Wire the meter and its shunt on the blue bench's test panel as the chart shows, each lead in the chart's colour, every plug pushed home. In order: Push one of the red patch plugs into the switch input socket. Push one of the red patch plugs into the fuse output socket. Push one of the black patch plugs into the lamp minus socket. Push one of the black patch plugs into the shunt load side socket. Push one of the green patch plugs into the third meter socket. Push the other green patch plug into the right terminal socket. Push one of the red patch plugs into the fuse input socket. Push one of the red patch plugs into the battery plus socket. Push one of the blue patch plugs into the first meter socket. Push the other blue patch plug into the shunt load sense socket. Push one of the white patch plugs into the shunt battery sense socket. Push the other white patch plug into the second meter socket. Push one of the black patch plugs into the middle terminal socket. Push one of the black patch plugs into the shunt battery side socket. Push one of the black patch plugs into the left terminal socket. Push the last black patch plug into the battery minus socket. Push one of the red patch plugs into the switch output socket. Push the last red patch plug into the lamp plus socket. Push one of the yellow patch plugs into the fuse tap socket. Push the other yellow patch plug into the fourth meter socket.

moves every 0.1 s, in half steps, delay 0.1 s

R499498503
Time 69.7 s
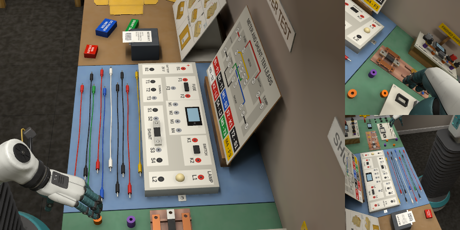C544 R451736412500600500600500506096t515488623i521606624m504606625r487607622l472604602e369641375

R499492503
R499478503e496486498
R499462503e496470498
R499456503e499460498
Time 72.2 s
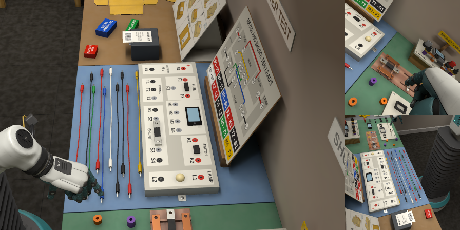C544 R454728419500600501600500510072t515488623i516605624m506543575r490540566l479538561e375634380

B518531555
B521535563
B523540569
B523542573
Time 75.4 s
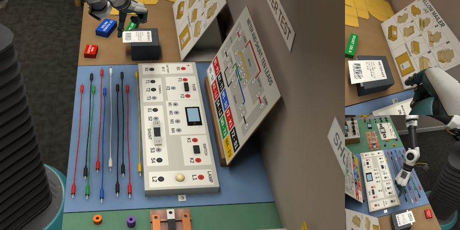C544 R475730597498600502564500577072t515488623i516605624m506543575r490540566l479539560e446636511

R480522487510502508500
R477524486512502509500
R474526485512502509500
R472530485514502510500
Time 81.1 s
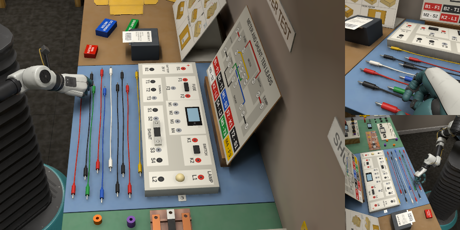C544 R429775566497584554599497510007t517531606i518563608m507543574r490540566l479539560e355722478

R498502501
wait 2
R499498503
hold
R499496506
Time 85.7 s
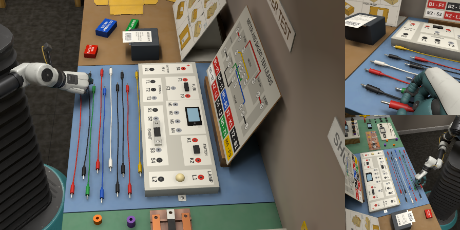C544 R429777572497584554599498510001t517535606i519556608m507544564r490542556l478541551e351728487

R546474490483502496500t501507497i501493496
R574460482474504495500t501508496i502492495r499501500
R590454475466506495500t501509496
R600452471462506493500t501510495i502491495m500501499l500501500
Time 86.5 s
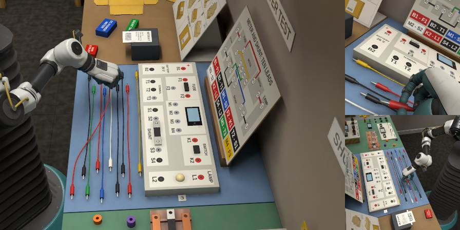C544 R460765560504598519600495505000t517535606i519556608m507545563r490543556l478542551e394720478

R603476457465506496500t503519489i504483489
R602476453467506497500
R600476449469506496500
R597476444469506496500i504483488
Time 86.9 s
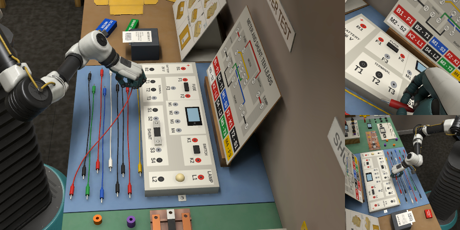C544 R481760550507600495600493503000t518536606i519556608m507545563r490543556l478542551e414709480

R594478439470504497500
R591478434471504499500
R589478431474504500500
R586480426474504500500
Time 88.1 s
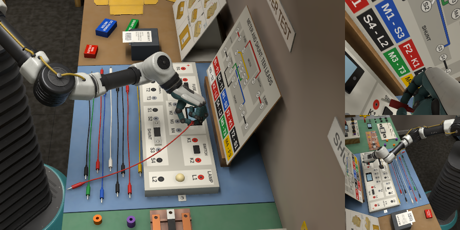C544 R529759504505588453600494501000t518536606i519556608m507545563r490543556l478542551e429707492

R512530469493496500500
R502524485
R499524491497498499500t502514492i503486491l500500499
R499522494t501509495i502490494m500500499r500500499
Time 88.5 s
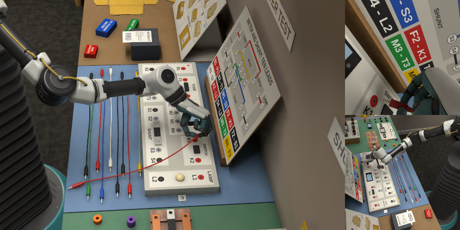C544 R532766497506586449600495503000t518536606i519556608m507545563r490543556l478542551e429711496

R497516492t501508496i502491495
R497506495
hold
Rt501510495i501490494m500500501
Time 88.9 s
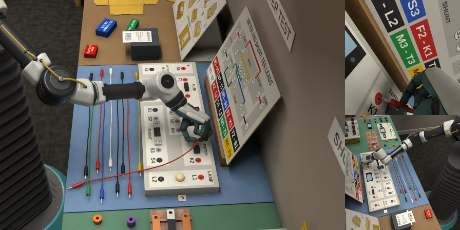C544 R533769496507586449600495504000t517535606i519556608m507545562r490543555l478542550e428713498

Rt502512494i502488493
Rt502514492i503487492
R496498505497498502500t502517490i503485490
R495498508492496505500t503518489i504483488
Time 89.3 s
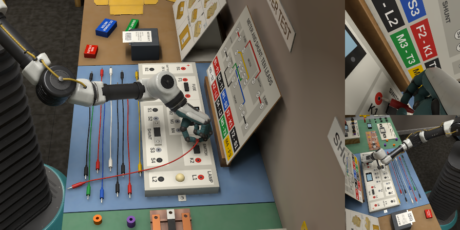C544 R532769496506586449600495504000t517535606i519556608m507545563r490543555l478542550e428713498

R494498509492494505500i504483489
R494500506493496504500
R496502505t502516491i503485490
R496502505497500499500t501512494i502489493m500500499
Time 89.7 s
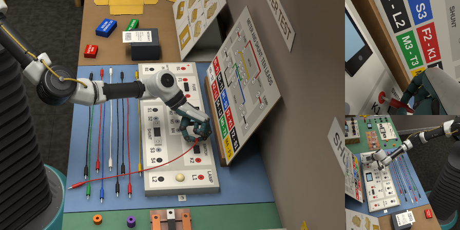C544 R532769497505583445600498507000t518536606i519555608m507545563r490543555l478542550e428714500

R497498507t501508496i502492496
R495498510496500498500t501510495i501490494
R495496515493500497500t501511494i499487492
R494494518491500496500t502513493i500486491m500500501
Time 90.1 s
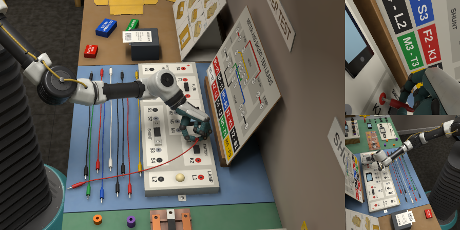C544 R532769498506582443600497507000t517536606i522556609m507545562r490543555l478542550e428715501

R494494520488500496500t503515492i500484489
R495494522485500495500t504517490i503483488
R497496521488500496500
R497498521488498496500i504482488
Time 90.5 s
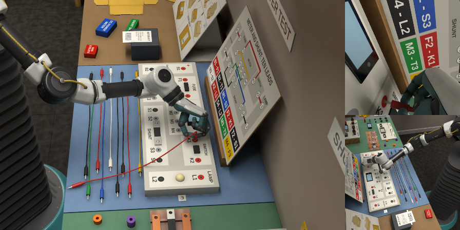C544 R531768501509577437600494507000t516536606i518556608m507545563r490543555l478542550e427718504

R496500517491498496500
R497500514493498497500
Rt504518489
R499500506
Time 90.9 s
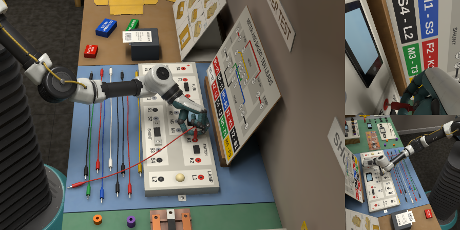C544 R531768503511573432599493508000t516536606i518556609m507545563r490543555l478542550e426720508

hold
hold
R498500504
hold
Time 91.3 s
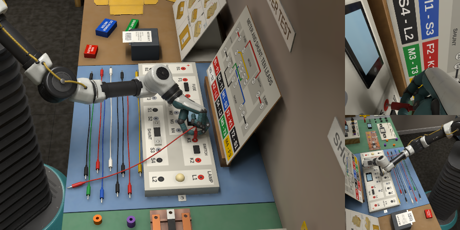C544 R531768503511573432599493508000t516536606i518556609m507545563r490543555l478542550e426721508

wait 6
R498504504502500499500
R497508502502500496500t505525483i506475480r500500501l501500501
R495510503502500492500t506528480i507473477
R495510503501500490500t506528479i507473476
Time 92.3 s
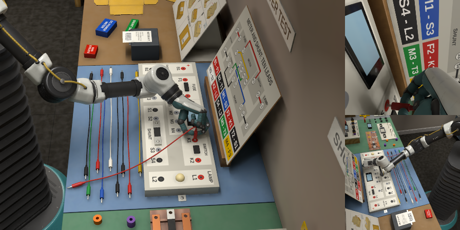C544 R531769503512573433599492508000t515536606i518557609m507545563r490543555l478542550e426721508

R495510503503496489500
R495514503503490489500t507528479
R496520500502480492500i507472475
R496524500501472494500
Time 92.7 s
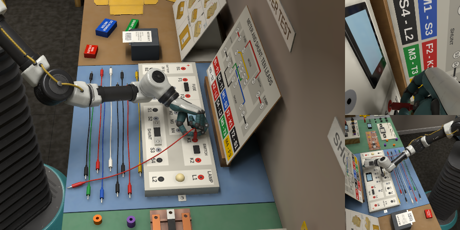C544 R531770503519572433598484511000t514537606i518557609m507545563r490543556l478542551e424722506

R496526500503466498500
R497522502502464499500
R497522502503466501500
R498524501501470502500
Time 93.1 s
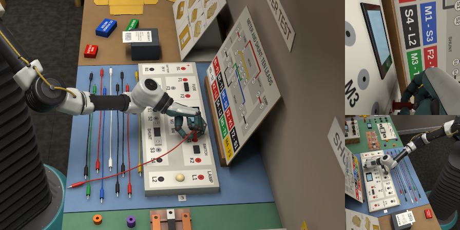C544 R531771503535571439593481531000t513538604i518559609m507545563r490543556l478542551e420719496

R498522501502480503500
hold
Rt509525483
hold
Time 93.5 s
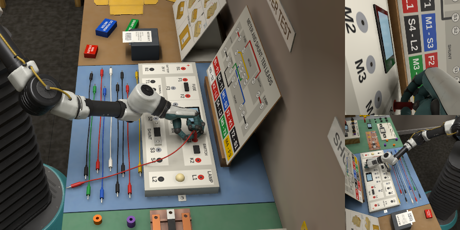C544 R531772503543572445588481544000t513539603i518559610m507545563r490543556l478542551e420716491

hold
R500510504t509523485i507472477m500499501
R500502507t507512494i504483488m500499504r500498504l500499501
R499498510t506497502i501498496m500499508r500496506l501499504
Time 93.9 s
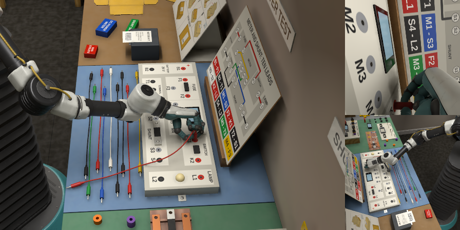C544 R531772503543572445588481544000t512539604i518559610m507545563r490543556l478542551e420716491

R495496515t505492504i500505498m500499509r500498505l501498505
R489484524t505492503i500506498m499499508r500499504l500499504
R484466527t502494501i499506500r500500504
R484442527t500498499i499502500l500500502
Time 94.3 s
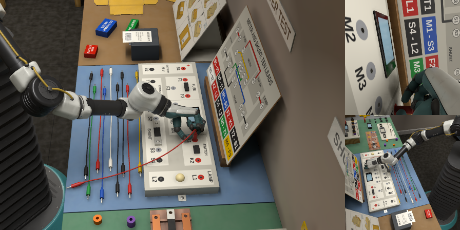C544 R531772506542573446588482544006t518532607i518562607m507543572r490540562l479540556e419715490

R487432525498500501500
R496444517497496514500t499501500i500499501r500500502l500500502
R504464507492494529500
R507476500490490537500t500501500
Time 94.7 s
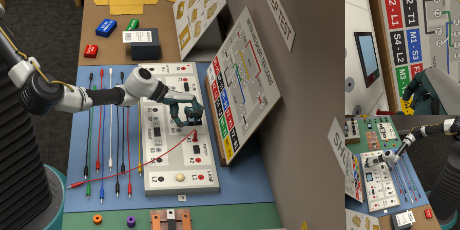C544 R529761510541573445588484545009t518530606i518564607m506543574r490540565l478540558e422706484

R506480501490488537500r500501500l501499501
R503480498492488536500
R502480496493488538500
R501478490494488539500
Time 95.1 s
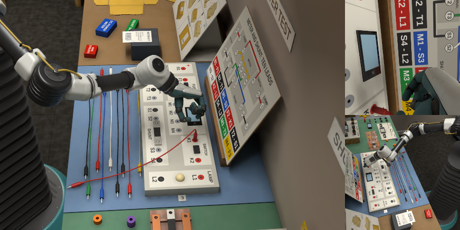C544 R530758510526578443585509552008t518531606i518564608m506543574r490540566l479539559e428699485

R498478489495486538500
R494480487497484537500
R490480485497484537500
R487478482499482536500
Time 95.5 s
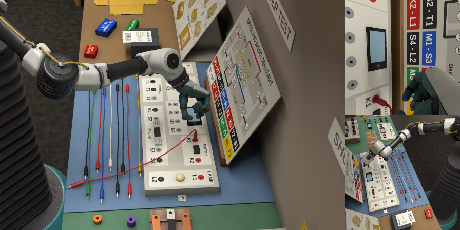C544 R529754507511580442575532558007t518531606i518564608m506543574r490540566l479539559e433696490

R483476480501482535500
R480474479501480535500
R477474479501480535500
R474474476502480534500
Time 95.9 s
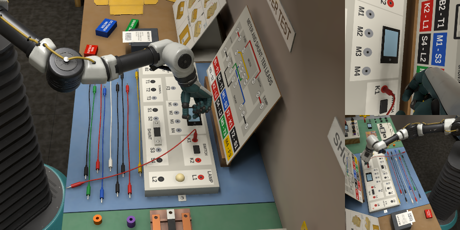C544 R527751503499581442557548566007t518531606i518564608m506543574r490540566l479539559e438695495

R471474476504480533500
R469474477505480530500
R468476480502482527500
R473482484503486520500
